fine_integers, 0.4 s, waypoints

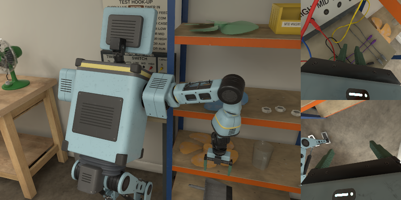R 103 -545 713, 0 -1 -100, 0 -100 1, 110. L 503 60 934, 45 -48 -75, -73 -69 1, 24. Base. Camera -915 -597 1611, 83 34 -44, 37 -93 -3
10350,-54536,71311,31296,77,-67,11000,50254,5954,93365,24805,-10623,9352,2370,0,0,0

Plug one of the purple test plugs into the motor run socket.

10352,-54537,71300,31303,77,-59,11000,49813,-4458,90554,20933,-15231,7911,2370,1,-2,-2
